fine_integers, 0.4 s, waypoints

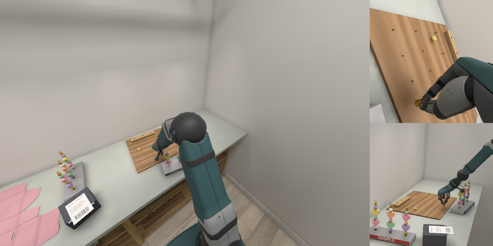R 621 32 50, 10 -30 -95, 89 46 -5, 0, tips 15 39 124, 17 52 126, 7 44 66. Base. Camera 20 135 717, 74 -35 -57, -43 -90 0
62140,3206,5014,14891,24714,-3021,0,1515,3856,12410,1654,5186,12553,662,4394,6582,0,0,0

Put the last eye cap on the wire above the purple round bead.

58138,2846,12069,14885,24725,-3010,0,1625,4511,12233,1752,4604,12359,662,4496,6418,7,-1,1
